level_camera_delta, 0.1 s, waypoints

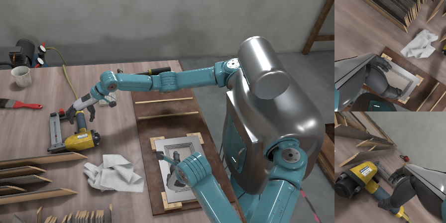R -304 911 844, -16 98 -7, -92 -18 -34, 66, tips 15 7 125, 21 87 126, 4 87 126. L 80 770 529, -4 44 90, 10 -89 44, 68, tips 15 -5 124, 21 -88 125, 4 -88 125. Base. Camera 1784, 5 70 71, 100 -8 0

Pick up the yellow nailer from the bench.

R497526498500501500499t500500500i500500500m500500500 L500500500500500500499t499499500i500501500m500501500 B500500500
